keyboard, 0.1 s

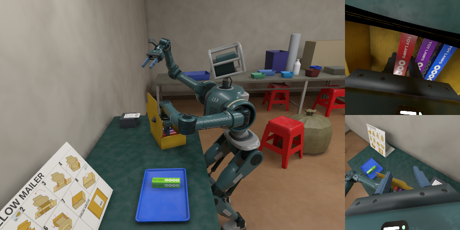R -164 209 1277, -53 57 -63, -77 -1 64, 58. L -59 638 1156, 0 100 0, -34 0 94, 32. Base. Camera 672, -1 39 92, 100 4 0

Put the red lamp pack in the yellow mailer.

L> f2 x2
